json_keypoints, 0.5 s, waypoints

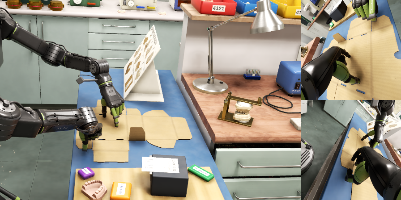R 430 -159 14, 2 13 -99, 11 98 13, 17, tips 17 24 107, 17 69 107, 6 43 74, -10 40 66, -21 39 60. L 525 29 16, 5 2 -100, -49 87 -1, 56, tips 15 3 125, 14 -92 126, 6 -44 73, -10 -41 65, -21 -39 59. Base. Camera 457 -1359 778, 15 89 -43, 99 -13 8
{"right": {"points": [428.2, -174.9, 132.6, 428.1, -177.6, 11.2, 432.3, -141.2, 16.0], "thumb": [16.8, 24.3, 106.6], "index": [17.1, 69.0, 107.4], "middle": [6.3, 43.5, 74.3], "ring": [-9.8, 40.2, 66.2], "little": [-20.8, 39.0, 59.6]}, "left": {"points": [518.2, 26.6, 136.2, 505.9, 62.2, 16.1, 543.4, -3.6, 16.6], "thumb": [14.7, 2.9, 124.6], "index": [14.3, -92.1, 125.6], "middle": [6.2, -43.6, 72.7], "ring": [-9.8, -40.7, 64.8], "little": [-21.0, -39.5, 58.7]}, "base": [0.0, 0.0, 0.000]}

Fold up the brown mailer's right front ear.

{"right": {"points": [429.5, -173.8, 115.8, 429.1, -176.5, -5.5, 433.4, -140.1, -0.7], "thumb": [17.4, 24.4, 106.6], "index": [17.0, 69.3, 107.2], "middle": [6.5, 43.5, 74.6], "ring": [-9.9, 40.3, 66.5], "little": [-21.1, 39.4, 59.8]}, "left": {"points": [518.8, 25.9, 114.8, 502.8, 66.3, -3.3, 540.7, 0.2, -6.5], "thumb": [14.8, 1.9, 123.9], "index": [15.2, -95.3, 125.5], "middle": [6.2, -43.6, 72.6], "ring": [-9.8, -40.6, 64.0], "little": [-20.6, -39.5, 58.9]}}
